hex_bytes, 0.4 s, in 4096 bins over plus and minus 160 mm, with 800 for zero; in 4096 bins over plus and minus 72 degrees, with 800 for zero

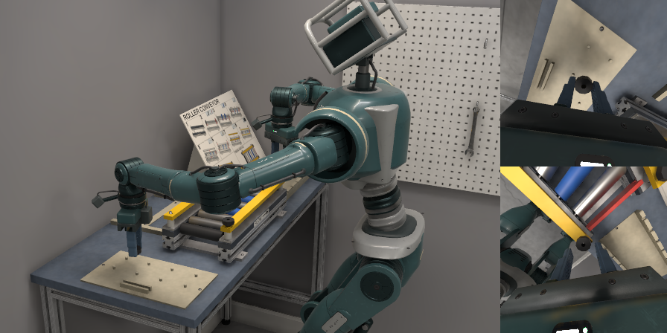R 101 624 1752, 0 100 0, -58 0 81, 42. L -284 718 1359, 0 100 0, 12 0 99, 31. Base. Camera 1586, 0 34 94, 100 -1 0

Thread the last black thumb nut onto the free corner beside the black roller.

8008008008008008009EC6D8A3C6428067FB3E4FC3800800800
